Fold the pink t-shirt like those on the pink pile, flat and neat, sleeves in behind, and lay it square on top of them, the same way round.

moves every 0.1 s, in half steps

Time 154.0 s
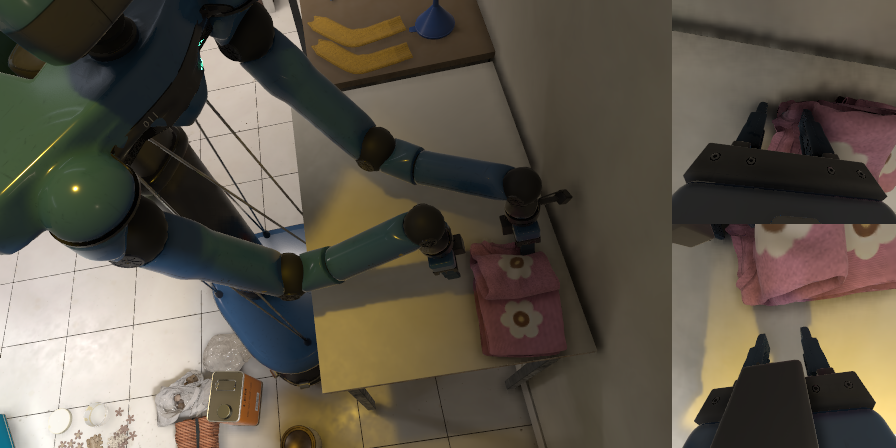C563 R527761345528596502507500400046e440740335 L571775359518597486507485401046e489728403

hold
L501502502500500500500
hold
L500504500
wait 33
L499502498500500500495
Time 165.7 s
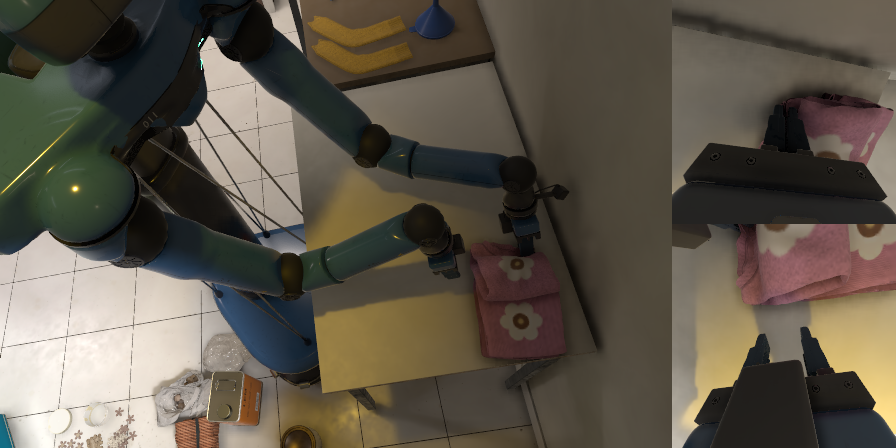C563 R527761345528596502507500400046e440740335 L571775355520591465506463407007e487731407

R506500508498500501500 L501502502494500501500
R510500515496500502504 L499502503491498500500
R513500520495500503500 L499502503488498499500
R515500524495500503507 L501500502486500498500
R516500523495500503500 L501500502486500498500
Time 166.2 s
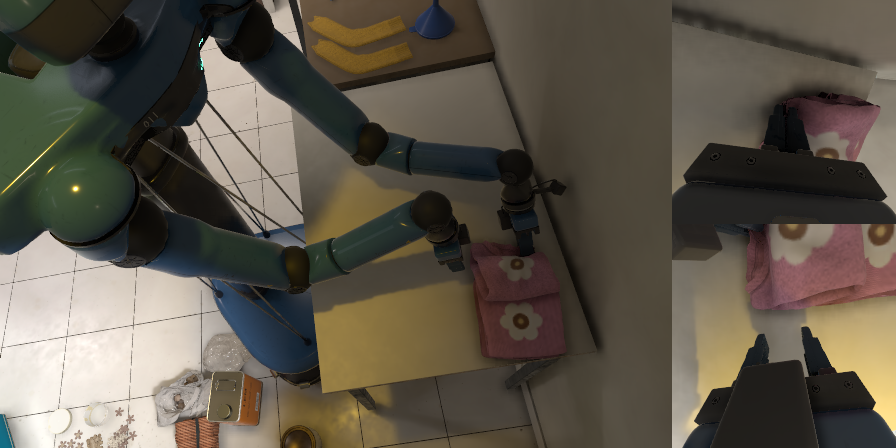C563 R530761350526597498506496400053e443738338 L571774356521587455506453412006e485733410

R519500524495500503505 L501498502487500500500
R520500521495500503500 L501498502488500499500
R522500520495500503500 L501498502490500498500
R523502518495500503500 L499500503491500500500
R522506516496500505500
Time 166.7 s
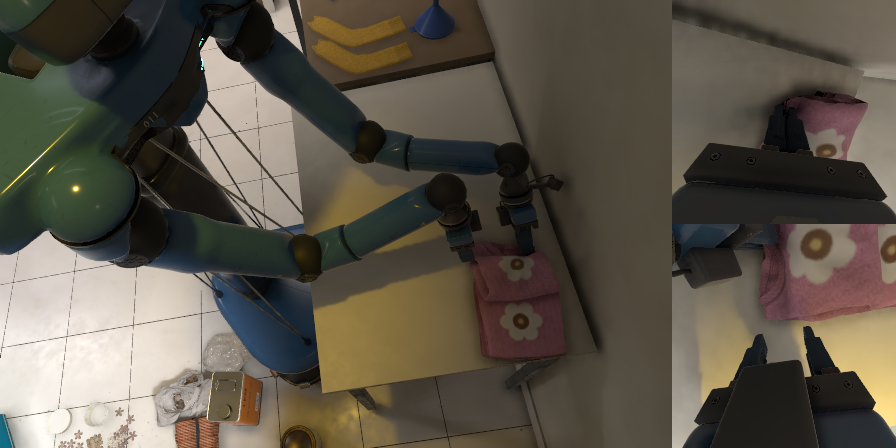C563 R536762356522597493507491401054e449733342 L571774356521582447506444417006e484735413

R522508516496500505500 L500500500497500499500
R523510515495500503500
R520510512
R515508508496500502500
R509506504
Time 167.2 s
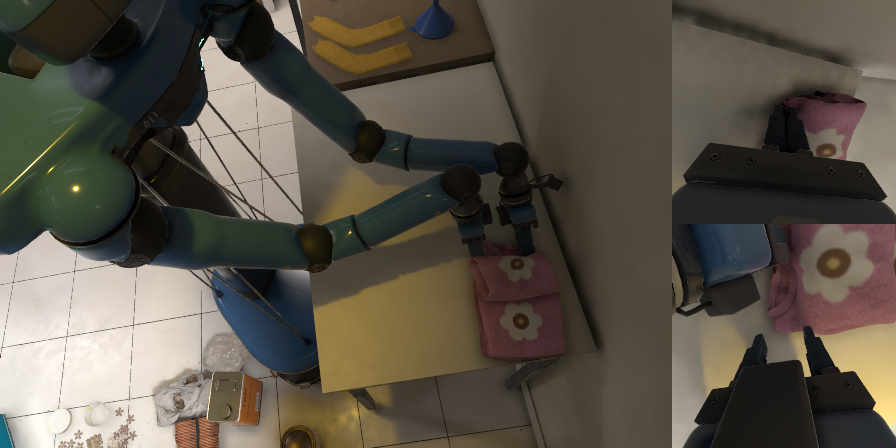C563 R542764359520597489507487401054e455728345 L571774356521581446506444418006e483735413

R506502504
hold
hold
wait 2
R500504500
R500510500
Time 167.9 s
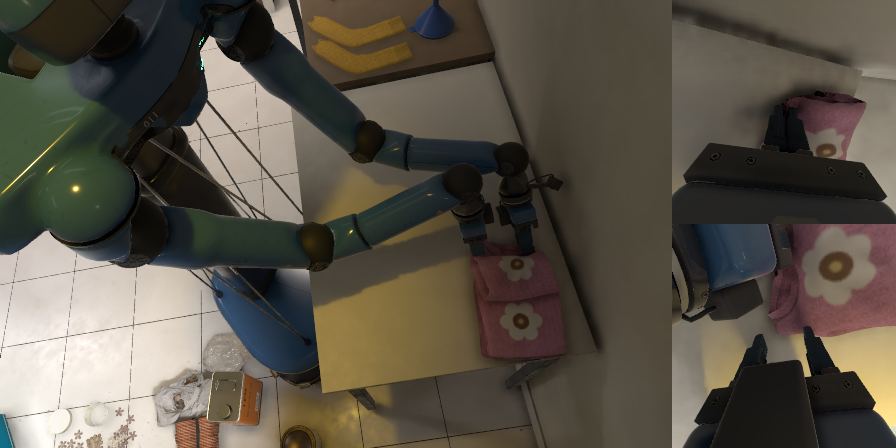C563 R542765359520597489507487401054e456727346 L571774356521581446506444418006e483735413

R499514498
R499516498
R498518501
R500520500
R500520500
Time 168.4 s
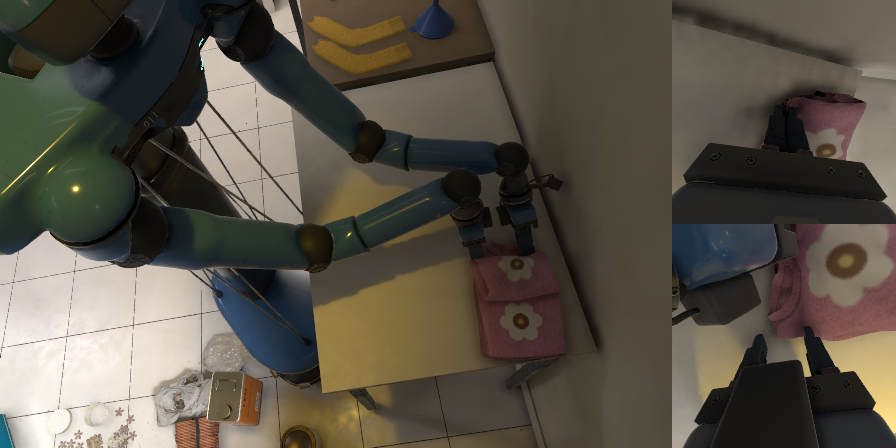C563 R542770359520597489507487401054e455728345 L571774356521581446506444418006e483735413

R499520498
R499518498499500498500
R501518497
R501516497
R499510498
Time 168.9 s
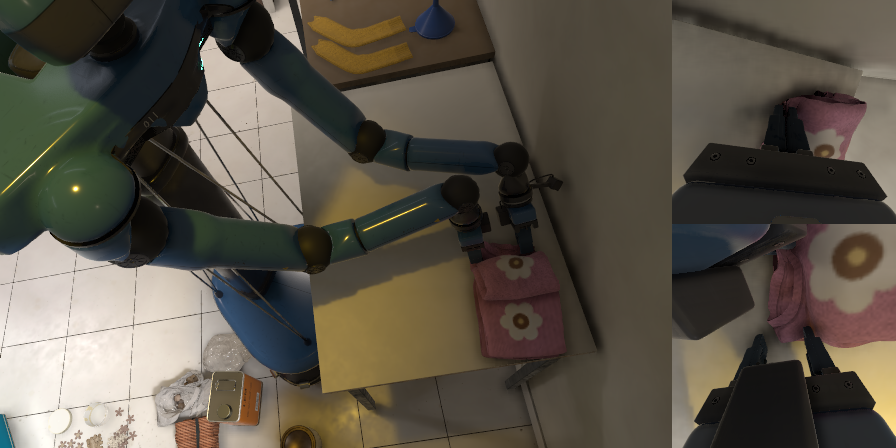C563 R542775358520597488507486401054e454729345 L571774356521581446506444418006e483735413

R499504498
hold
R499504498498500501494
hold
R499504494496500502489
R500504491496500500500
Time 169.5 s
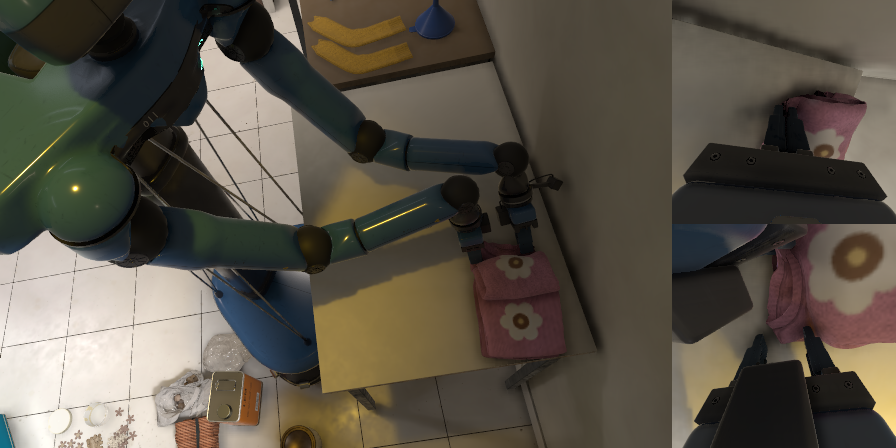C563 R542775358520597487507486401047e454729345 L571774356521581446506444418006e483735413

R500502491496500500491
R501502493496500500500
R500502496496500500495
R501502493493500499500
R501502493493500499493
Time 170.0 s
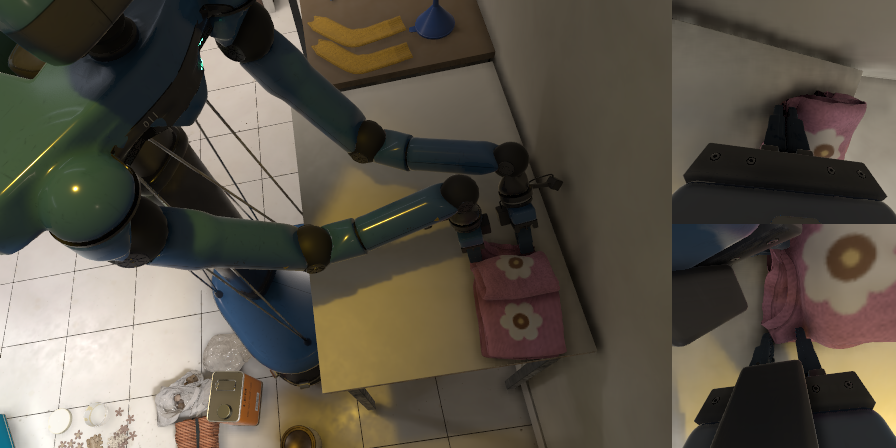C563 R542775357521596483507481402033e454729345 L571774356521581446506444418006e483735413

R501502493493500499500
R501502493491500500496
R501502493491500500500
R501502493493500499494
R501502493
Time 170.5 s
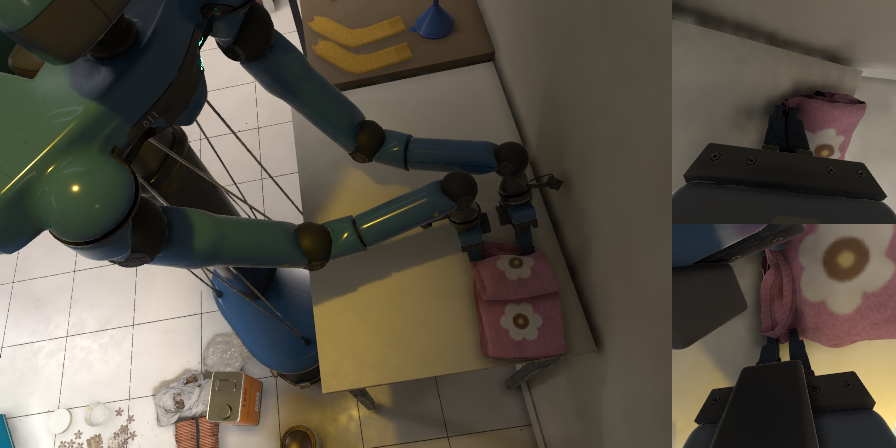C563 R542775355521595477507475404018e454729347 L571774356521581446506444418006e483735413

R501500493498500501496
R501500493
hold
R501500497
R501500497500500500495
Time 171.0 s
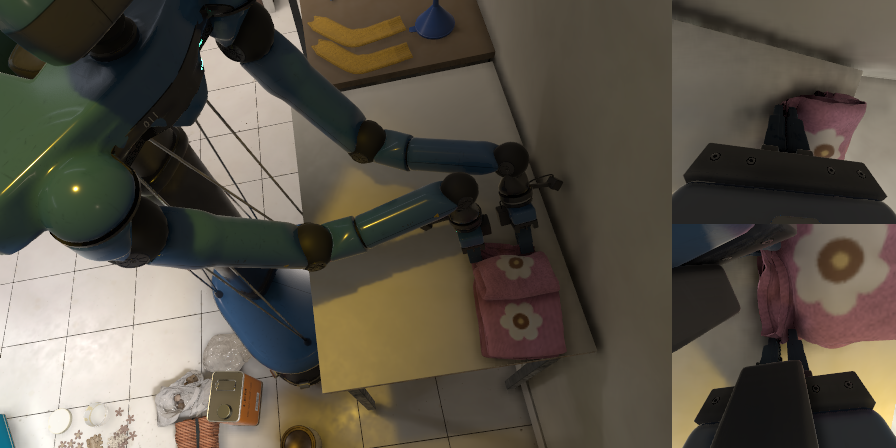C563 R542775354520595476507474404014e454729346 L571774356521581446506444418006e483735413

hold
R499500498
hold
R500502500500500500497
hold
hold
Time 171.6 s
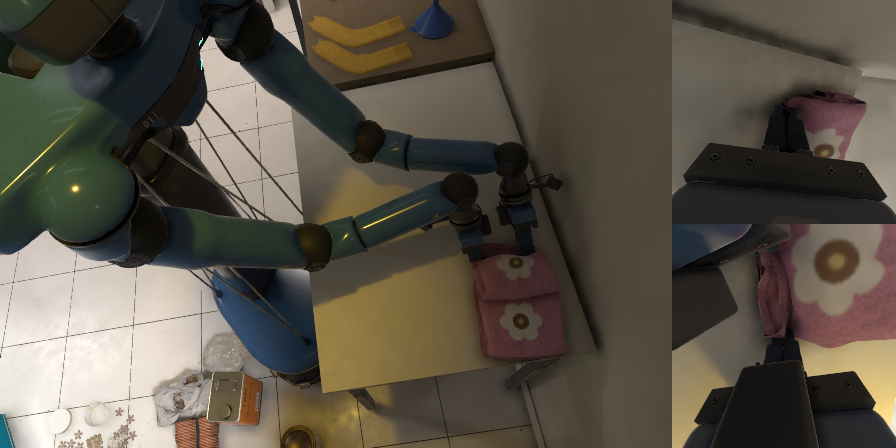C563 R542775354521595476507474404006e454729346 L571774356521581446506444418006e483735413

hold
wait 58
R501496502 L500494500
R501482502e500482500 L500480500e500482500
R500466500502500499490e499466498 L500464500e502464499
R500452500e500458500 L500450500e502456499
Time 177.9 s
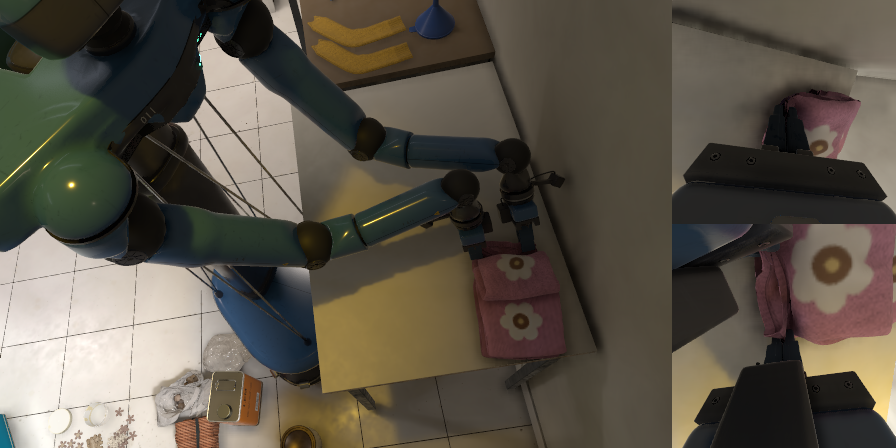C563 R543772354521595476507474404005e454725346 L571771356521581446506444417006e483731413

R498448501e501458502 L500448500e502458499
R498452501e501458502 L500454500500500500490e502458499
R500460500e501458502 L500460500e500460500
R500468500e500460500 L500468500e498462501
R500480500e498468501 L500480500e498468501
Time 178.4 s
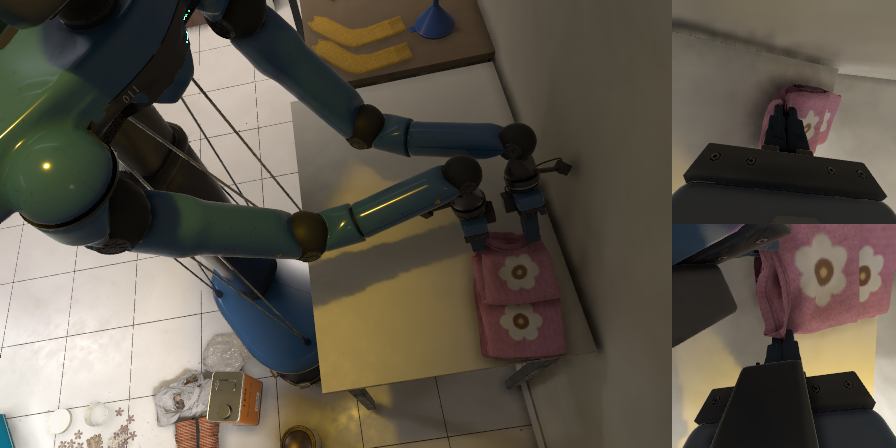C563 R542758354521595476507474404005e454713346 L571757356521582446506444417006e484720413

hold
hold
hold
hold
hold
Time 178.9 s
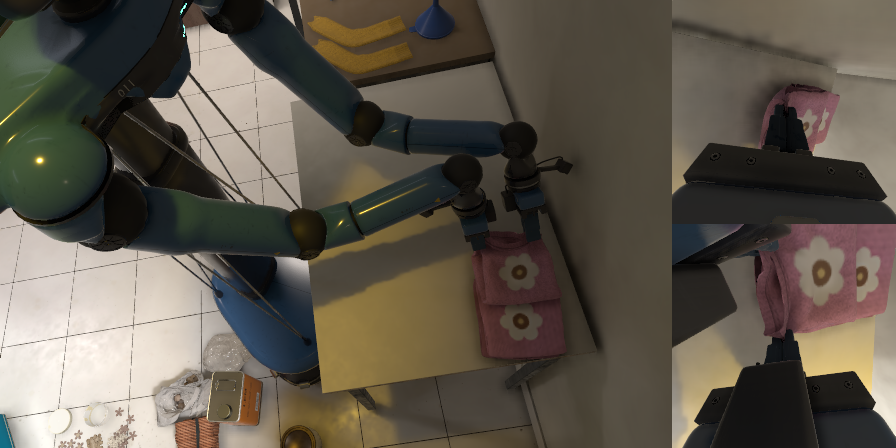C563 R542758354521595476507474404005e454712346 L571757356521582446506444417005e484718413

hold
hold
R499492498 L499496498
R499486498 L500494496
R500482496 L499488494
R501478493502500499500 L499480494
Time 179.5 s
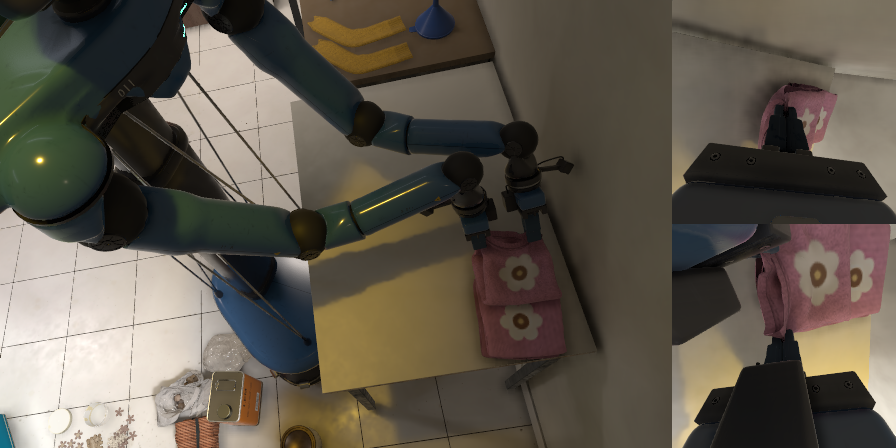C563 R543755353521595477507475403005e454711346 L571755355521582446506444417005e484718413

R500474491 L500474491
R499474489501500497500 L501474488
R501472488501500497500 L501474488
R500474487501500497500 L500472487
R499470485501500497500 L501468484501500497500
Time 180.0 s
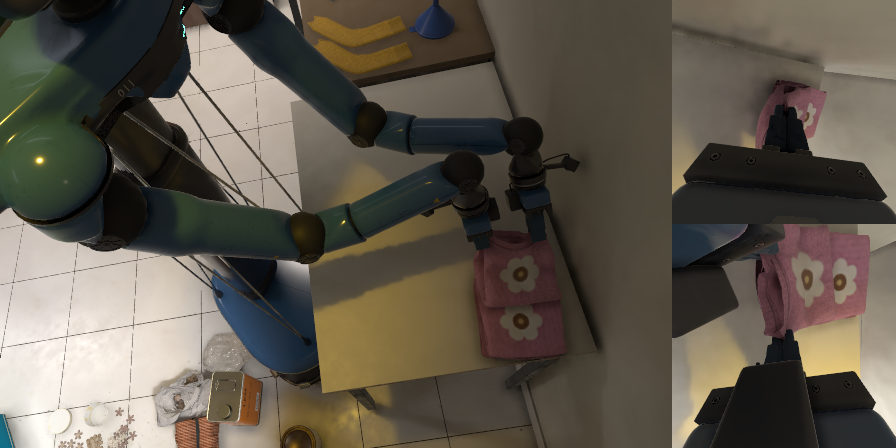C563 R543748350523595478506476403005e454712344 L571748352521582446506444417005e485716411

R499468480 L500466482501498497500
R500466478501500497500 L500466478501498497500
R500466478 L500468478501498497500
R500468478502500499500 L499468476
R501470475502500499500 L501468475501500497500
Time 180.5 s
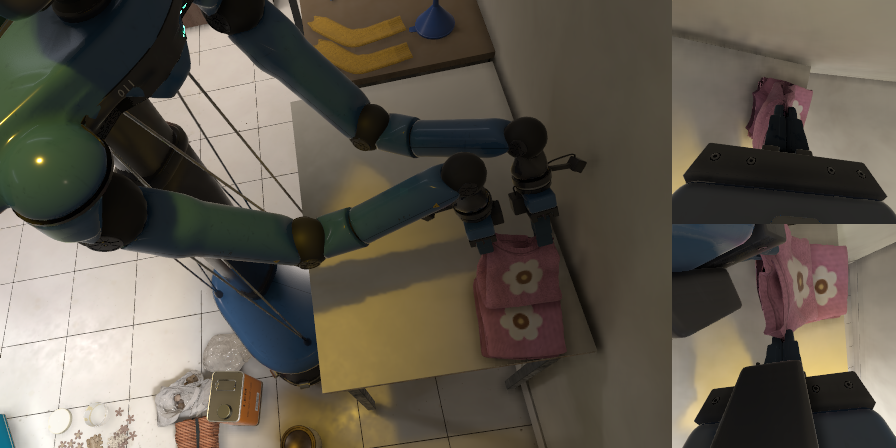C563 R543738344525595480506477403005e455712341 L571738345524582448506445417005e487714407

R501472475501500497500 L502472477
R501472475 L501474475
R500474473 L501472470502500499500
R501474470502500499500 L500474469
R501474470 L500476469
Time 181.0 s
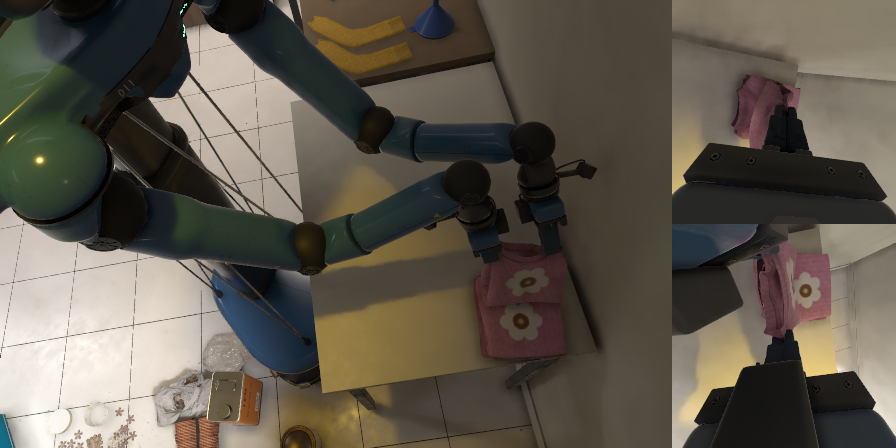C563 R543731336526595481506479403005e456711338 L572731338525582449505446416005e490709402

R501476470502502499500 L500478469
R500480469 L502478468501500497500
R499484467499502498500 L499482467
R500486469 L499484467
R499488467 L501486466499502498500
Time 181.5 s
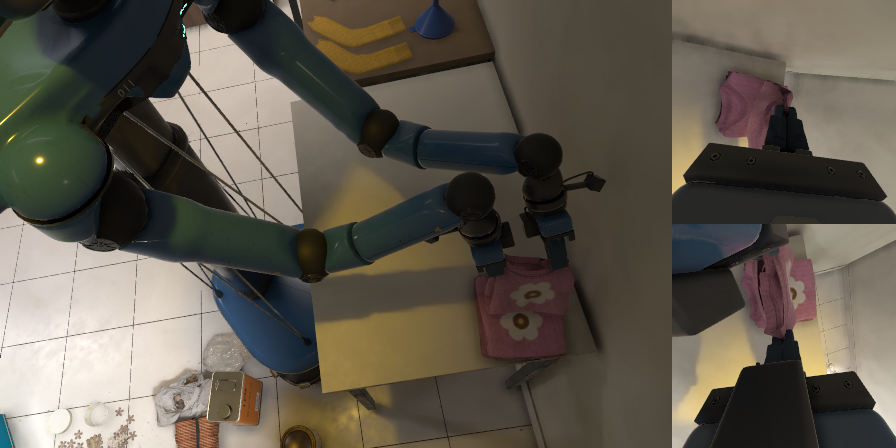C563 R543727328527594481505479402005e458710334 L572726329525583450505447415005e492705396

R501488466501502497500 L500488464
R501488466 L500490464
R498490465 L498490465
R499492467 L498490465
R500494469 L499494467499502498500
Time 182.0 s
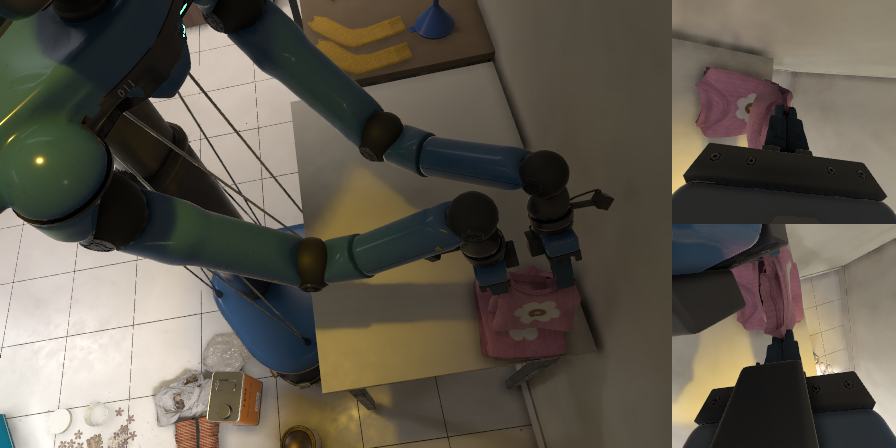C563 R543724318528594481504479402005e458710329 L572724318525582449503447415005e493700391

R499496471499502498500 L501496470
R499498471 L500498473499500498500
R498500474 L498498474
R498500474 L497500472
R498500474 L500502473
